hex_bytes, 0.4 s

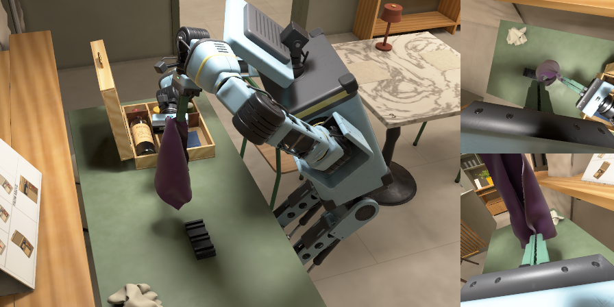R -148 956 1216, 9 30 -95, -100 1 -9, 2. L -109 791 1153, -15 93 -33, -36 26 89, 2. Base. Camera 1192, 2 62 78, 100 -3 0

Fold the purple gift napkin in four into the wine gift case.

7F97CB67C86058F7D1FFF76E81A8CA7128DEB16F39800800800
